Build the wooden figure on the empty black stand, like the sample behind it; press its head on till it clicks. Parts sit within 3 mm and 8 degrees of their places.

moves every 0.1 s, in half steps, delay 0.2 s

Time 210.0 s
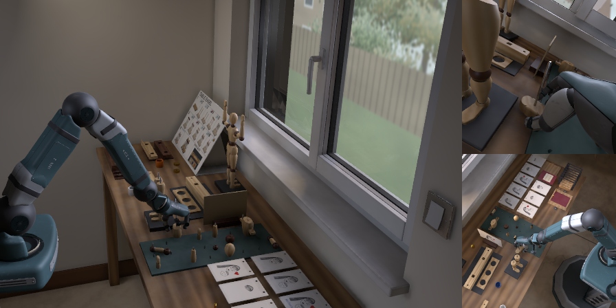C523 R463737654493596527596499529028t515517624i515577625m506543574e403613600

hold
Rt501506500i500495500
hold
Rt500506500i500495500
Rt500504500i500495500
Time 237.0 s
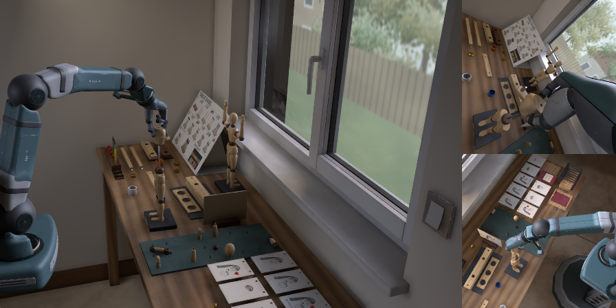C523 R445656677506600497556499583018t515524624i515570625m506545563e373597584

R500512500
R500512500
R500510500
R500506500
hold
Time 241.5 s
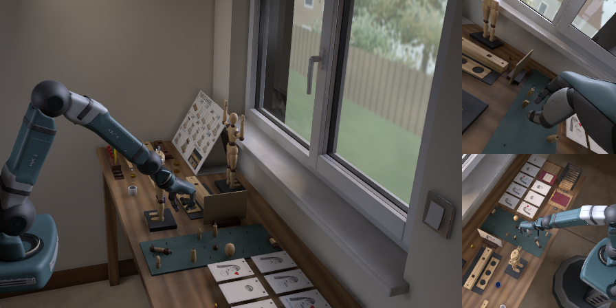C523 R471711639496598519596499526011t515528624i516566625m506543574e388601585

R583566475496506498500
R584562482496504498500
R575552490496502498500
R561538496
R536520499499500498500
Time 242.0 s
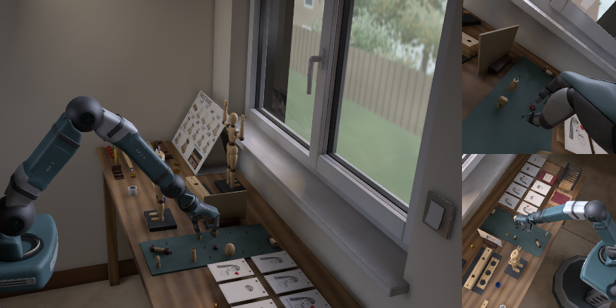C523 R492728632498599515598499521015t515526624i515567625m506543575e408612589

hold
R502500499
hold
R500502500
R500514500
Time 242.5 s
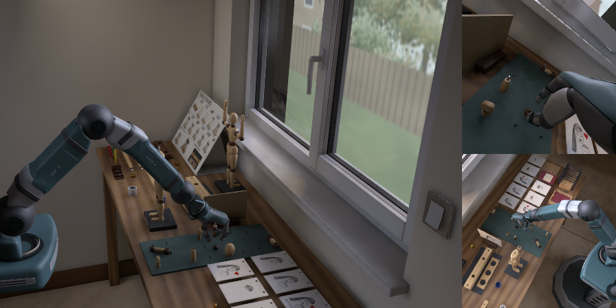C523 R498732632498599514598499521015t515526624i515567625m506543575e414618591

R500528500
R502536499
R500534500
R500520500
hold
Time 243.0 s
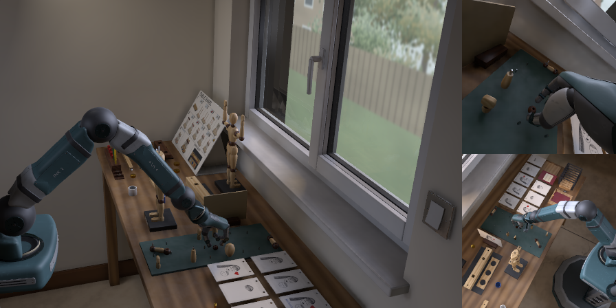C523 R498738632498599514598499521015t515526624i515567625m506543575e417621592

hold
hold
Rt500505500i500496500
hold
Ri500496500
Rt500504500i500496500
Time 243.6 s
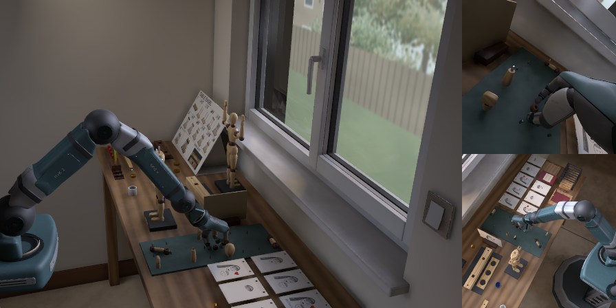C523 R498739632498599514598498521012t515528624i515566625m506543575e418622592

Ri500496500
Rt500504500i500495500
Rt500501500i500498500
Rt500503499i500496499m500500497
hold
Rt501506499i501494499m500500497
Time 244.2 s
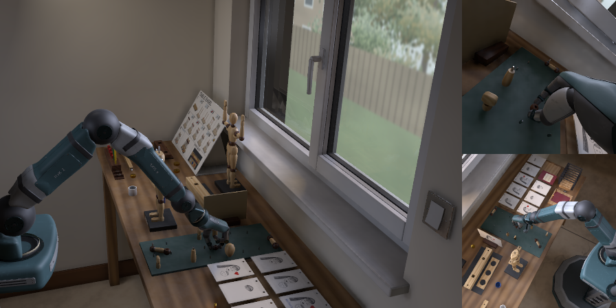C523 R498739632499599514598498521006t515532625i515561626m506543575e418622592

Rm500500497
Rm500500497
Rt500505499i501495498m500500497
hold
hold
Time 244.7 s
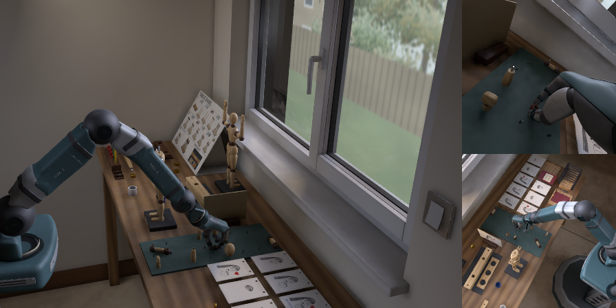C523 R498739632499599514598498521005t515532625i516561626m506544570e418622592

R500502500
hold
hold
R497468500
R494434505500498500500
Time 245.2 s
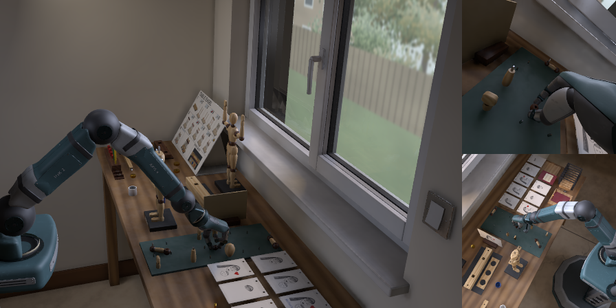C523 R498739632499599514598498521005t515532625i516560625m506544568e418622592

R482410515500496500500
R469406526500494500500
R457408539500490500500
R446414548500486500500
R438420554500486500500
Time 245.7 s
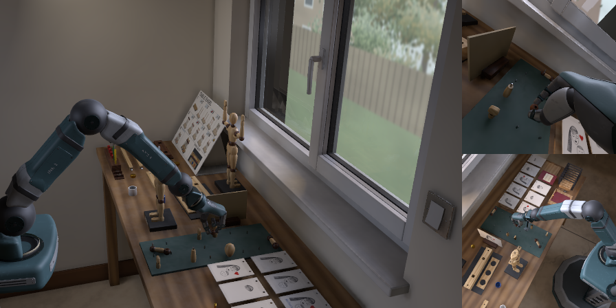C523 R495723634498599514597498524005t515532625i516560625m506544568e409613590

R440424556500486500500
R438424557500484500500
R438424557498484501500
R438422557500484503500
R438422557501484502500
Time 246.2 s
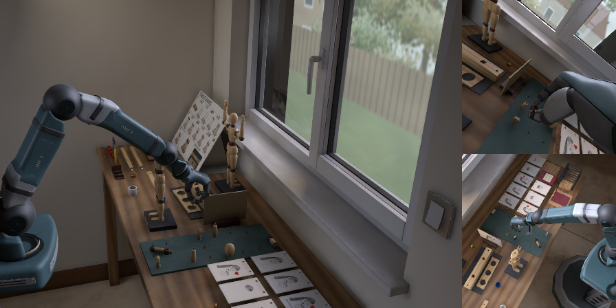C523 R480702647497599514593498536005t515532625i516560625m506544568e392603588

R435424557500484500500
R435424557500484500500
R436424558501484502500
R436424558501484502500
R435422557500482500500t501506499
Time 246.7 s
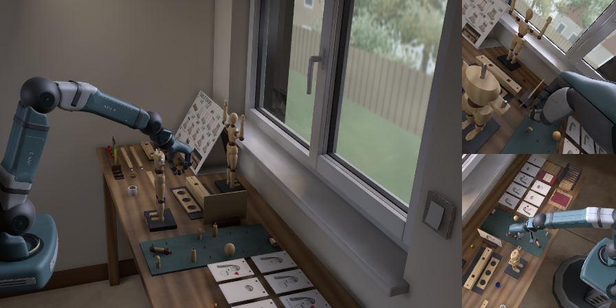C523 R464682661495599513587498549005t515532625i516560625m506544568e380598585

R437428555500482500500
R447450546500486500500
R461474535500490503500
R478490521
R489498509
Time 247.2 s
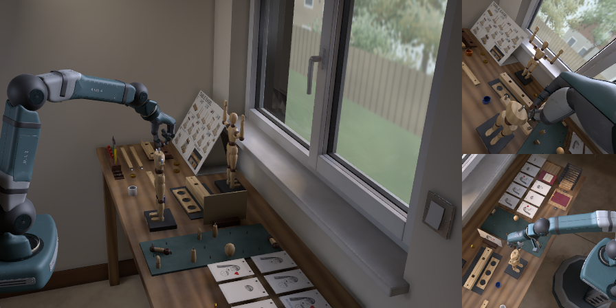C523 R449664674494599512579498562005t515532625i516560625m506544568e373597583

hold
hold
hold
R500506500
R500510500
R501512502
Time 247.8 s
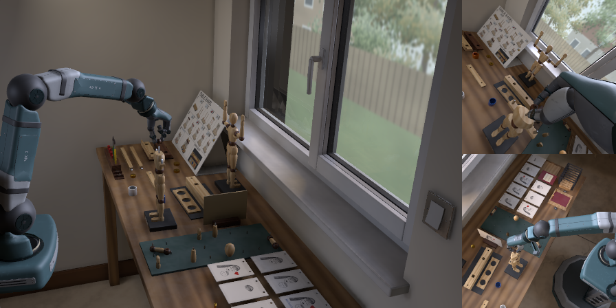C523 R446663677492599512578499563005t515532625i516561625m506544568e373597583

R501512502
R500512500
R499512498
R500508500
hold
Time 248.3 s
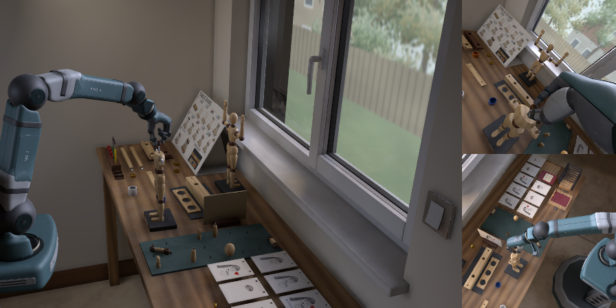C523 R446665677492599512578499563005t515532625i516561625m506544568e374597584

hold
hold
R500510497
R500520497
R500526500
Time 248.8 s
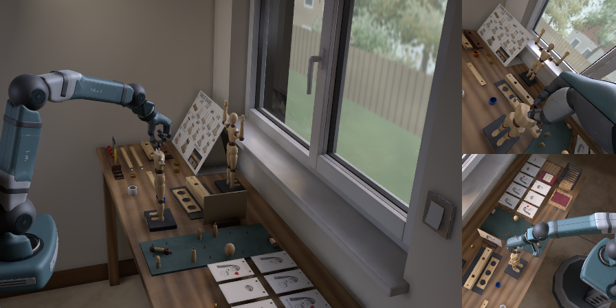C523 R446666677492599512578499563005t515532625i516561625m506544568e374597584

R500524500
R500514500
hold
hold
Rt501504498i500497499
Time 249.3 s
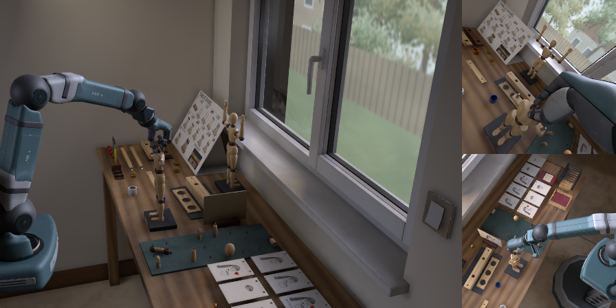C523 R446672677492599512578499563005t515532625i516561625m506544568e374597585

R500498500t500501500i500499500
Rt500499500i500501500
Rt500497500i500503500
R500498500t500495500i500505500
R503494497t500494500i499507500m500500502
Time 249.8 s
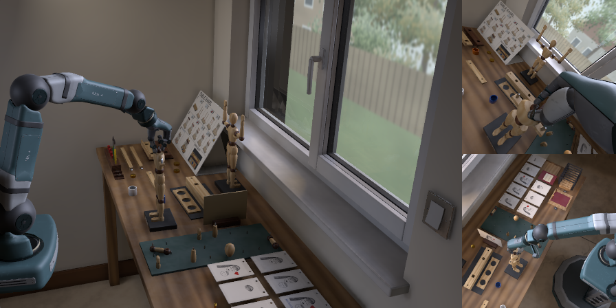C523 R446671677492599512578499563006t515531625i516561626m506544568e374597585

R514480491500502500500t500496500i499504500
R528470484499504498500m500500502
R555496478499508498500t501500500m500500502
R578534472499512498500m500500502
R589556470497512497500m500500502
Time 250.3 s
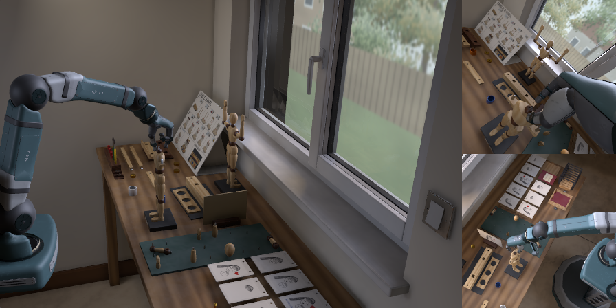C523 R449668676493599512578498562015t515525625i515568626m507544570e375597584

R590560467497512497500m500500502
R591560466497512497500m500500502
R591558466497512497500m500500502
R591560466497510497500
R591558466497510497500
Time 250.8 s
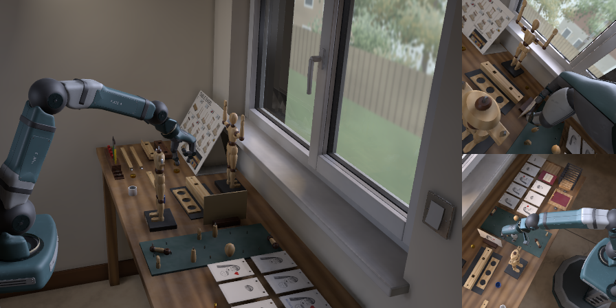C523 R470680668496599510585498553015t515525625i515568626m507543573e386601590

R591558466497510497500
R591558466497510497500
R590560464497508497500
R590560464497508497500
R590558467497508497500
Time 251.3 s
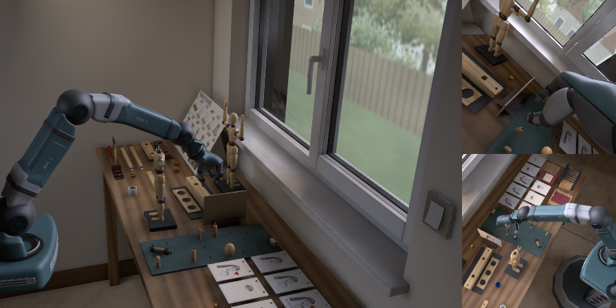C523 R493696660498600508589498545015t515526625i515568626m507543574e402610595

R590558467496506498500
R590558467496506498500
R590560467497506497500
R590558467497506497500
R590558467497506497500
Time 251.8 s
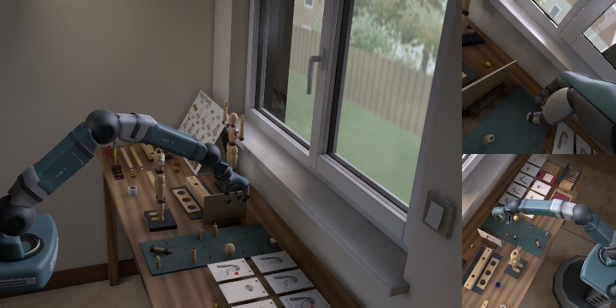C523 R517711652499600504592499540015t515526625i515568626m507543574e419626598

R590558467497506497500
R588558468497504497500
R576550473497504497500
R562540477
R535522486
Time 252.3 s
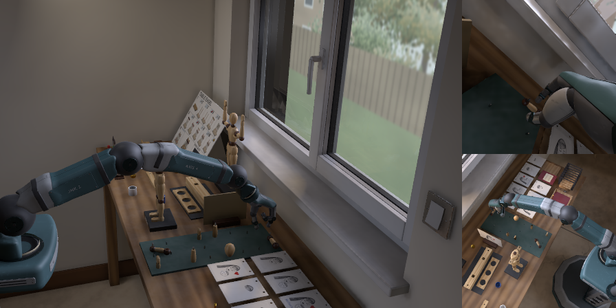C523 R538725644500600502594499535015t515526625i515568626m507543574e435651598

R513508494
hold
R500498500500500500500
hold
R500500500
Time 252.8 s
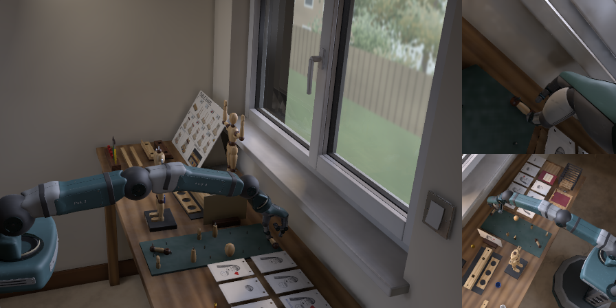C523 R548732640502600501594498534015t515526625i515568626m507543574e439666597

R500502500
R500516500
R500530500
R500534500
R500530500
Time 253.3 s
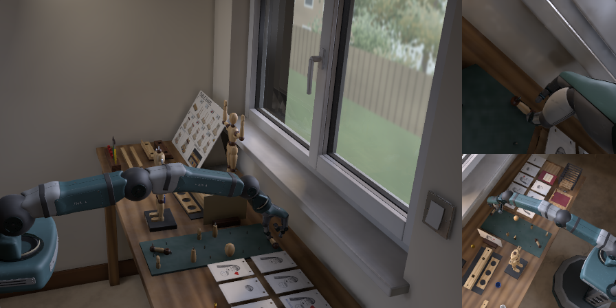C523 R548733640501600501594499534015t515526625i515568626m507543574e439667597

R500520500
hold
hold
hold
Rt500507500i501494500
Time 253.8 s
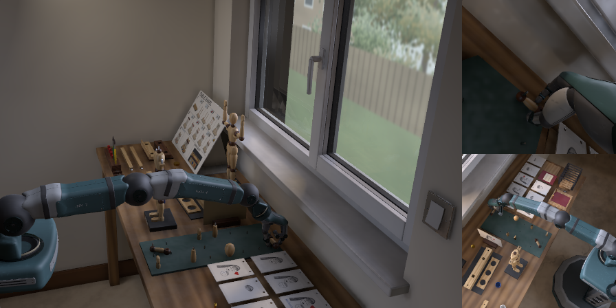C523 R548739640501600501594498534015t515526625i515568626m507543574e440671597

hold
Rt500507500i501494500
Rt499506500i500494500
Rt500506500i500494500
Rt500503499i500497499
Rt501506498i501494498m500500499
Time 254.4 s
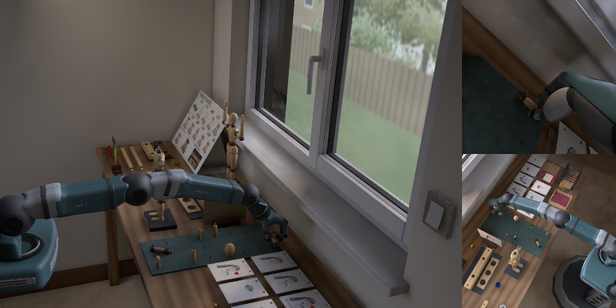C523 R548739640501600501594498534005t515533625i516561626m507543574e440671597

Rt501508497i501493497m500500497
Rt501509497i501492497
Ri501492498m500500497
Rm500500497
Rm500500497
hold
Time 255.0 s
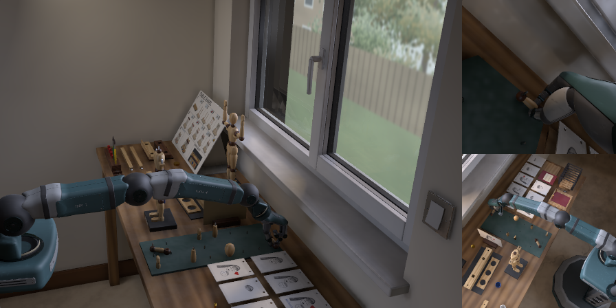C523 R548739640501600501594498534002t515534625i516560626m507544571e440671597

R500500497504506502500m500500497
R499500496513516503500
R498500494519526505500
R495500494525534505500m500501498
R495502494529538504500
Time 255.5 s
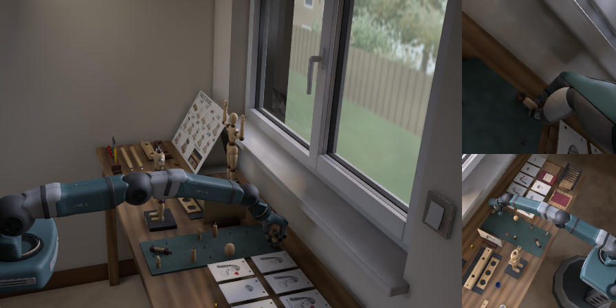C523 R548739640501600504596498529002t515534624i515560626m507544567e440670597

R495502494531538503500
R495502494533536502500
R493502495533536499500
R492502494533534496500
R492504494535532495500
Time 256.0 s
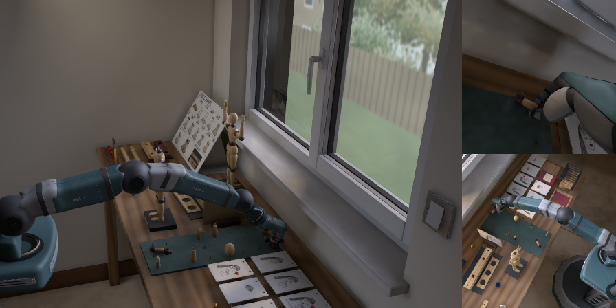C523 R547739640502596527600498500003t515535624i515560626m507545565e439660595

R493504495533528493500
R495504497529522491500
R496504498520516493500t501506499
R499502498t501505499i501493498
R501500502496498501500t501506499i501492498m500499501
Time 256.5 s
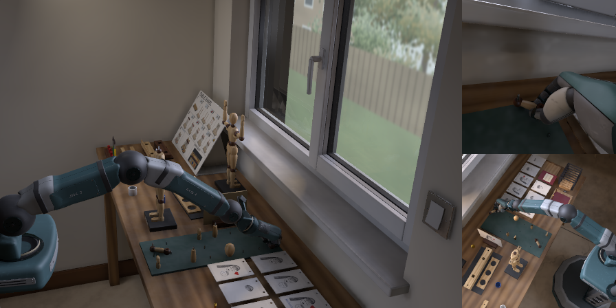C523 R546739639519582554595498469002t515535624i515560626m507545565e437652594

R504500502481486505500i501491497m500499500
R504498502480484507500t501505499i501494498m500500501
R503500500488492505500
R500500500m500500502
hold
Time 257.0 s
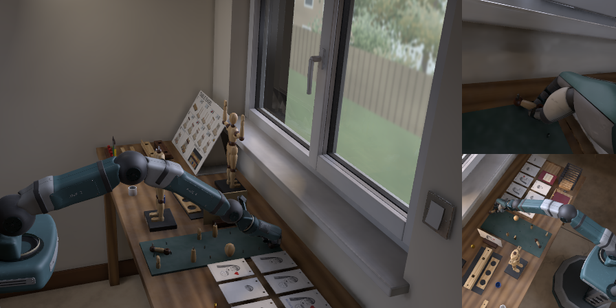C523 R546739639516585550596498473003t516534625i516559626m507544566e437653594

hold
R485476507500498500500
R469450516500496500500
R446432526500494500500
R430432535500492500500
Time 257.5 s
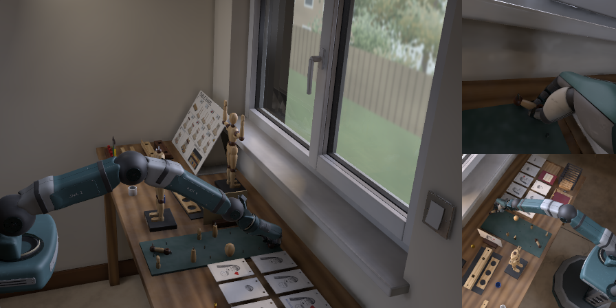C523 R545738640514586549597499474003t515534625i516560626m507544567e436651594

R423430538500490500500
R421428540500490500500
R420430541498488501500
R420432541498488501500t500507498i501493498
R420430541498488501500i501492498m499500499
